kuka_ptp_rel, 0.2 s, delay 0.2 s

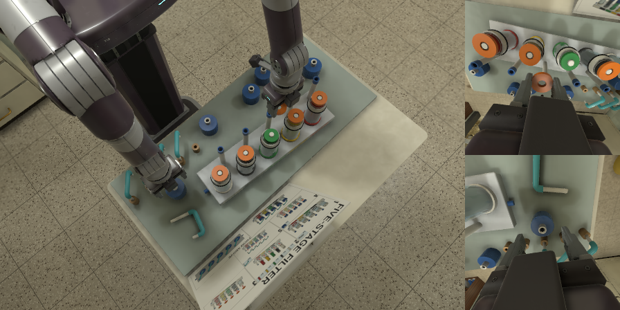R joints 2 58 34 85 5 3 -6, 405 -203 951, 1 0 -100, -3 -100 0, 76. L joints -5 50 21 87 -2 22 3, 476 152 1054, 0 1 -100, -7 -100 -1, 41. Torso joints 976. Base. Camera 716 -197 1854, -27 19 -95, 67 74 -4

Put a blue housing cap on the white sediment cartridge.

R: PTP_REL {A1 -0.03, A2 -0.07, A3 0.62, A4 -0.41, A5 -1.10, A6 -0.17, A7 1.13}
L: PTP_REL {A1 -1.78, A2 3.18, A3 -0.89, A4 -3.41, A5 -0.63, A6 0.93, A7 0.44}
L: GRIP(30.9)
